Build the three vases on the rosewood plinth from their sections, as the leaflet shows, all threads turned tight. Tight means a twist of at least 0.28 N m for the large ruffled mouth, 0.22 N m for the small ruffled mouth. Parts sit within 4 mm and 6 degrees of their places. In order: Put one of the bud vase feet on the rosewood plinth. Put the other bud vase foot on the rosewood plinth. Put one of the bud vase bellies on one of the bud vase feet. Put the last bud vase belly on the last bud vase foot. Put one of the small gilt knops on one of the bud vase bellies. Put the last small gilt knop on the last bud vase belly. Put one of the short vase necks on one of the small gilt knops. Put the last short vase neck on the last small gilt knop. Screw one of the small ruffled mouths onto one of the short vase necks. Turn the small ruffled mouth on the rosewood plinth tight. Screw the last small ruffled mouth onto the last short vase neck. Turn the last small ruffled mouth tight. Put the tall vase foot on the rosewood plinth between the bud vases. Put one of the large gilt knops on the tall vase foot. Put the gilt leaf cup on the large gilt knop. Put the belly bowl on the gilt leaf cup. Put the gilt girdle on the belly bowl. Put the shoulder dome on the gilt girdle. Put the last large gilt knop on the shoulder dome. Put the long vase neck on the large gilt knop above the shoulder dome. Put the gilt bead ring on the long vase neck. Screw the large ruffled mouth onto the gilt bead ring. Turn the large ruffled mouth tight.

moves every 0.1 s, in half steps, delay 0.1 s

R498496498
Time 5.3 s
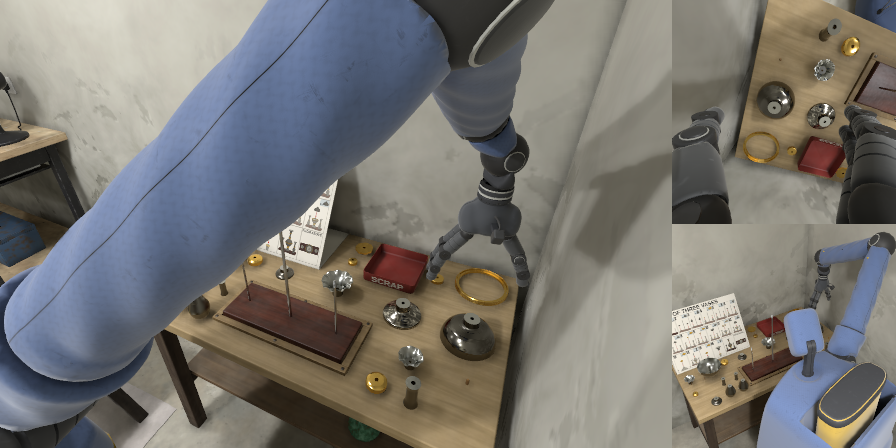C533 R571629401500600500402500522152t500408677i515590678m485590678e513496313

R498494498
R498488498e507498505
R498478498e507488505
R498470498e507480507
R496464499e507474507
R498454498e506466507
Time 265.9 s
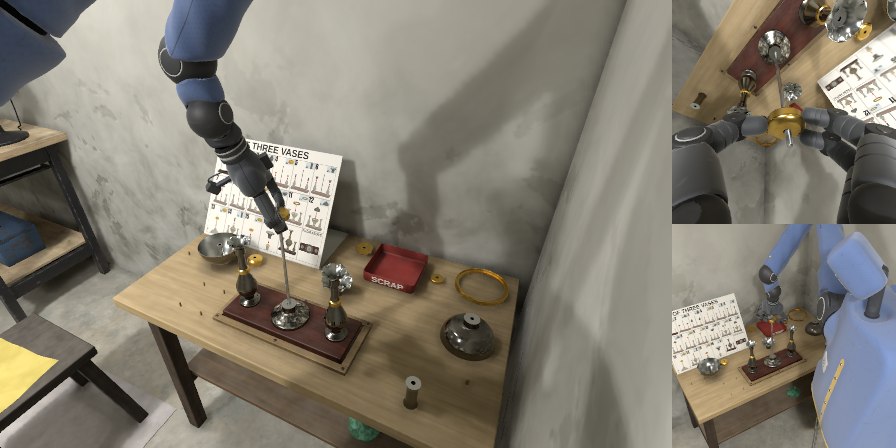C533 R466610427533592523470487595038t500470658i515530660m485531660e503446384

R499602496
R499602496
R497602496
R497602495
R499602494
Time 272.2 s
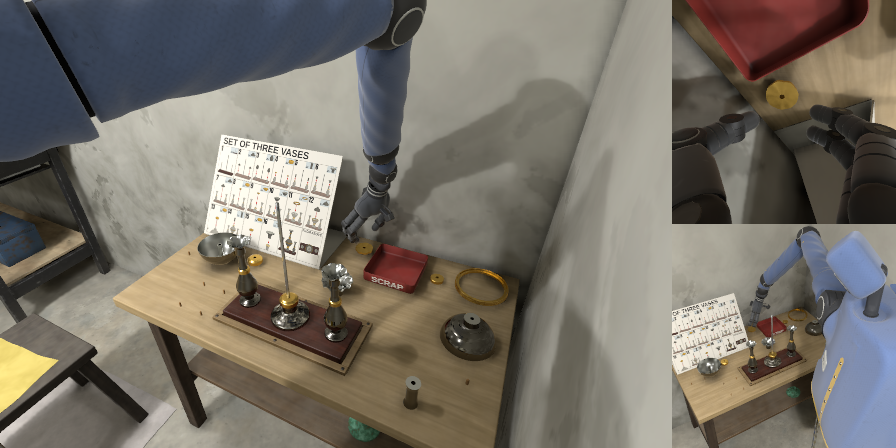C533 R520671503485595527415501447062t500457670i515542671m485542671e515505401

R502528502
R499514496
R499504496
R500500498
hold
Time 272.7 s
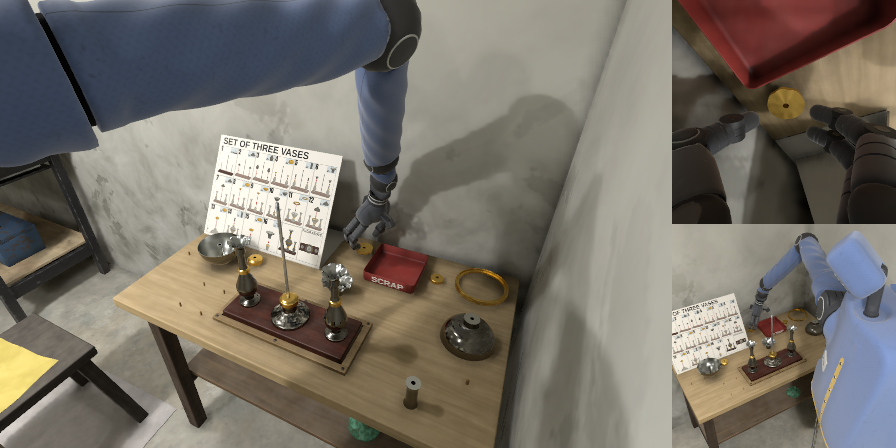C533 R521678503485595528416502446062t500457670i515542671m485542671e514513403

hold
hold
R499508496
R501520496
R499530496
R500530498
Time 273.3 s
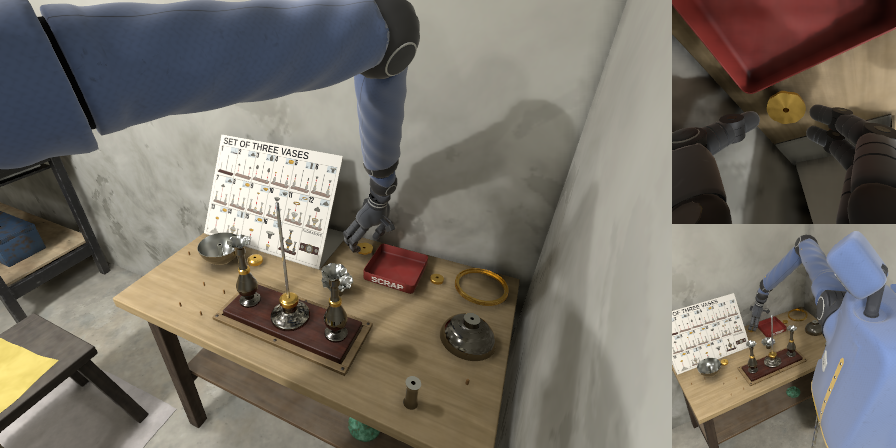C533 R521681503485595528416502446062t500457670i515542671m485542671e514516403

R500522498
R500512498
hold
R500498498
hold
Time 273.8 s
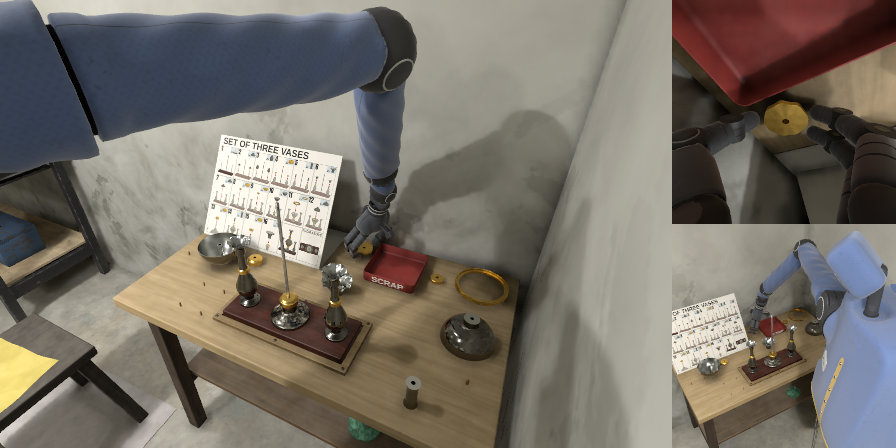C533 R521686504485595528416502446062t500457670i515542671m485542671e514521404

hold
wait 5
R498500498t500504494i500495492m500495492
R498504500t500505492
R498506500i500496493m500495493
R498504500t500502496i500496495m500495495
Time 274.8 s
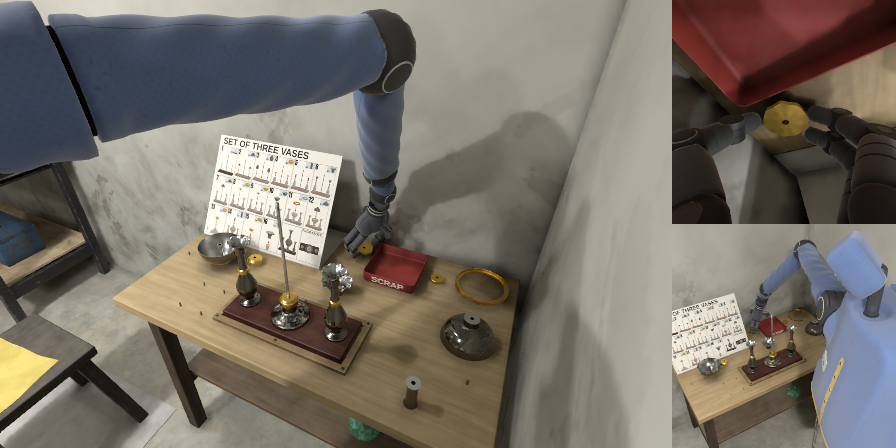C533 R521687504485595528416502446054t500461665i515537665m485537665e513522404

R498502498i500495497m500495497
R498500498t500501498i500500499m500496498
Rt500498505i500501501m500495500
R500498498t500501503i500499499m500498499
Rt500505502i500496498m500496498
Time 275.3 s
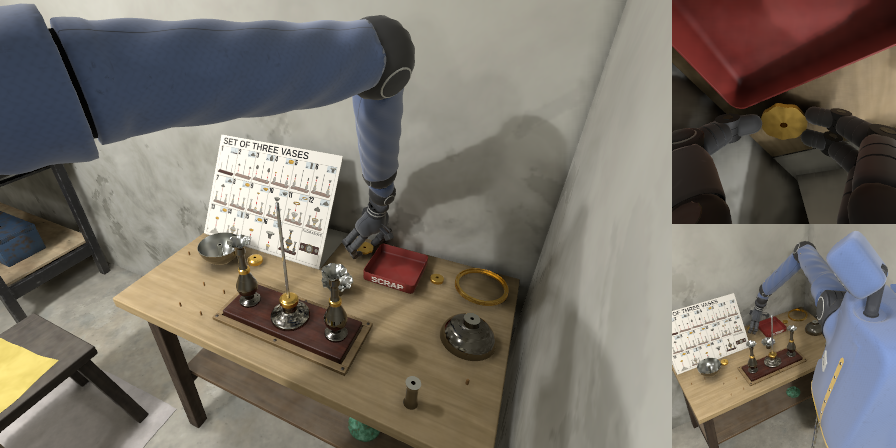C533 R521688504485595528416502446050t500461661i515535661m485532660e513524404

Rt500510498i500493497m500495497
Ri500495499m500494498
Rt500510494i500494498m500492498
hold
hold
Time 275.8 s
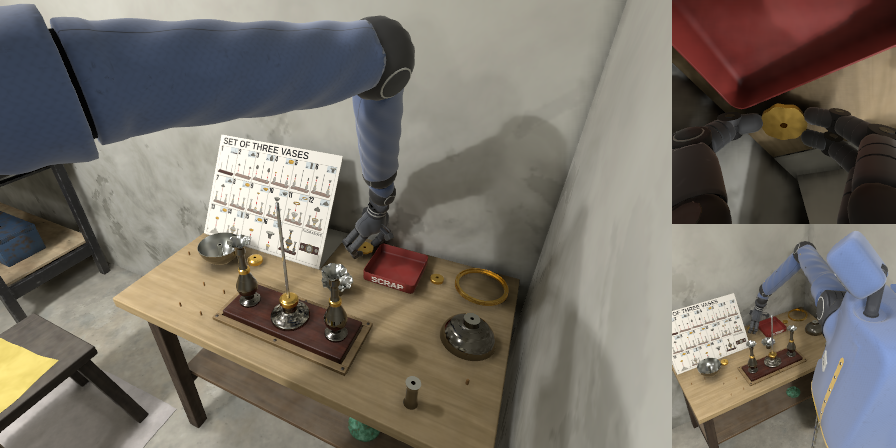C533 R521689504485595528416502446047t500463663i515533660m485533660e513524404

Rm500491498
hold
hold
R499494496
R499490496
